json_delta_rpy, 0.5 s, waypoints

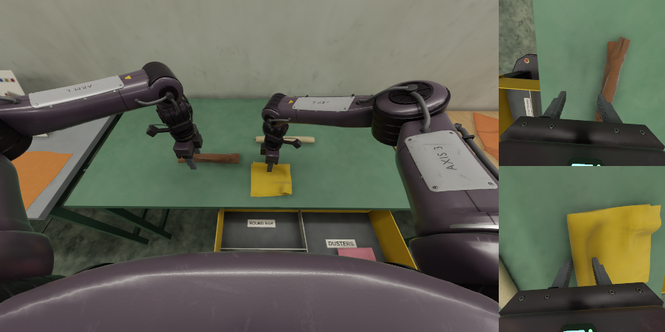R 532 -88 894, -8 1 -100, -99 10 8, 38. L 488 199 1002, 0 0 -100, 100 -2 0, 60. Base. Head 0 56. Camera 128 1 1493, 55 0 -83, 0 -100 0

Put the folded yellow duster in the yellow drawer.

{"right": {"position": {"x": -8.0, "y": 0.0, "z": -2.0}, "rotation": {"roll": -0.4, "pitch": 0.5, "yaw": 0.1}, "grip": 0.18}, "left": {"position": {"x": -0.3, "y": -0.3, "z": 0.2}}, "base": {"forward": -0.1, "left": 0.0, "turn_left": 0.0}, "head": {"pan": 0.0, "tilt": -0.3}}
